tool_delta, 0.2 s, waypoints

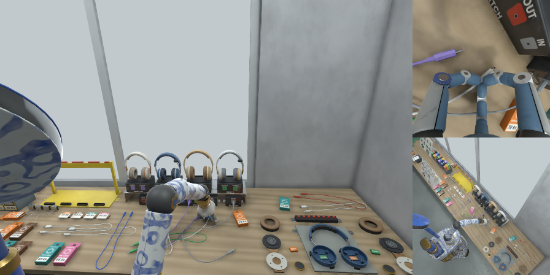R -16 774 938, 13 89 43, 96 -23 19, 5, tips 0 -10 132, 10 6 129, -8 6 132. Base. Camera 784, -1 33 94, 100 4 0

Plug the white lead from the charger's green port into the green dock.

R510506477500500500495t500505497i498498499m505494495 B500500500
